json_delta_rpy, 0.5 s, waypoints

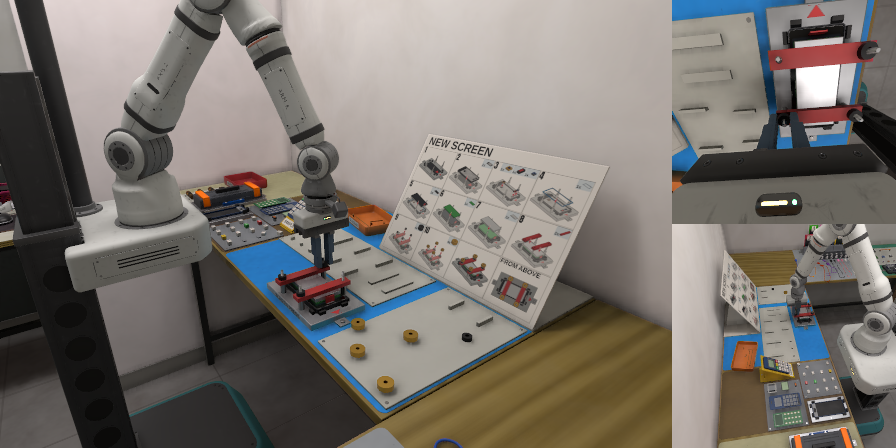R 343 -321 882, 1 0 -100, -100 -1 -1, 17. Base. Camera -90 -1068 1305, 49 79 -37, 84 -54 -3

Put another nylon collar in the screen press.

{"arm": {"position": {"x": 0.1, "y": -0.1, "z": -1.6}, "grip": 0.29}, "base": {"forward": 0.1, "left": 0.0, "turn_left": 0.0}}
